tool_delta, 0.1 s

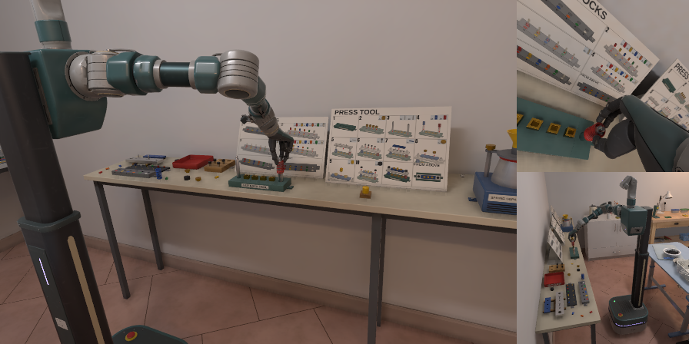R 56 342 1170, 0 100 -1, 65 0 76, 21, tips 15 29 124, 24 65 125, 6 65 125, -10 43 56, -22 42 51. Base. Camera 457, -2 31 95, 100 8 0

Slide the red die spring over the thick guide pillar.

R500501523500500500485t501516496i499492498m501493498r500500500l500500501 B500500500
